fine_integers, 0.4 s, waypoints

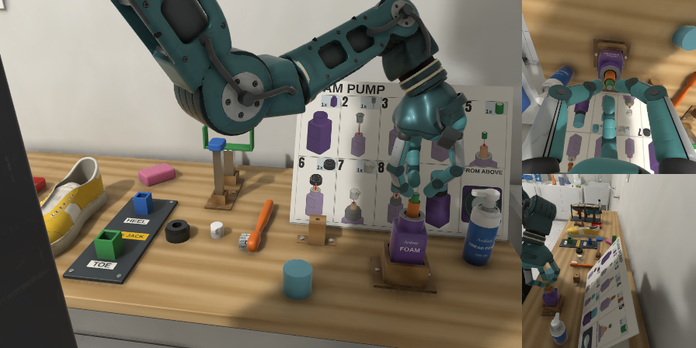R 381 -368 176, 6 -2 -100, 36 93 0, 19, tips 0 -18 152, 16 9 152, -16 9 152. Base. Camera -249 -270 482, 88 21 -44, 23 -97 -1
38135,-36816,17572,5618,30267,-160,1942,0,-1785,15219,1553,897,15240,-1580,912,15239,0,0,0

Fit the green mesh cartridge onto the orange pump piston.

38250,-36803,17711,5736,30899,-26,1837,0,-1711,15216,1452,860,15238,-1502,894,15237,6,0,-3
